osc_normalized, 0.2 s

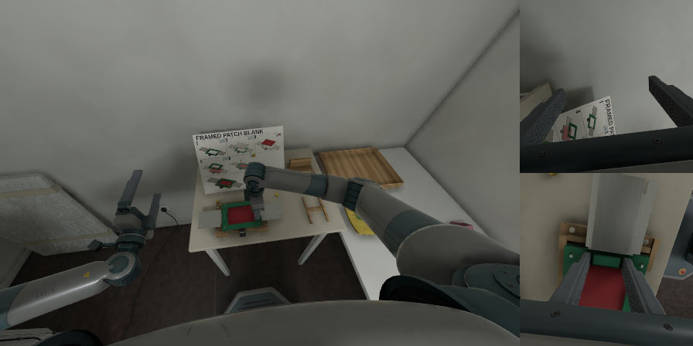R 497 -43 133, 0 1 -100, -100 -1 0, 50. L 531 327 351, 100 1 0, 0 0 100, 128. Base. Head -8 51. Camera 130 -8 857, 63 -9 -78, -14 -99 0

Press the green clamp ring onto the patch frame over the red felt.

[-0.004, 0.001, 0.067, 0.000, 0.000, 0.000, 0.22, 0.000, 0.000, 0.000, 0.000, 0.000, 0.000, -1.00, 0.000, 0.000, 0.000, 0.000, 0.000]
